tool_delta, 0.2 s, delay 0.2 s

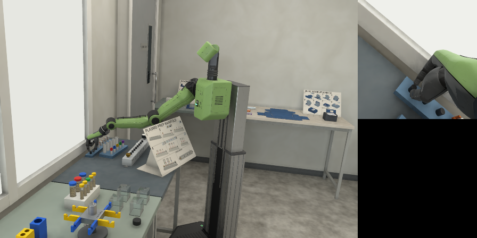R -536 759 1975, -12 99 -3, -99 -12 -2, 4, tips 15 33 125, 16 60 126, 6 43 74, -10 40 66. Base. Camera 803, 1 25 97, 100 -6 0

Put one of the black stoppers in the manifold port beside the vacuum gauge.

R499499509500500500496t501508498i502489497m500500497r500500498
